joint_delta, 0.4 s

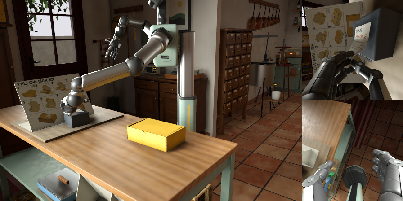R joints 145 69 -121 133 -81 6 -99, 474 -331 356, 40 -1 -91, -31 -94 -13, 100, tips 0 -60 145, 23 58 147, 0 58 147, -23 58 147. L joints 45 58 -47 51 -61 46 16, 624 419 131, 47 -78 -41, -20 36 -91, 0, tips 0 4 142, 23 -5 145, 0 -11 146, -23 -2 144. Torso joints 820. Base. Camera 161 1768 510, -1 -97 -25, -100 2 -3

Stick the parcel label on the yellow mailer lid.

R499499499498501499499499t500501500i500500500m500499500r500499500 L298583732758546422647500t500494497i500503499m500509497r500500500 B500500500
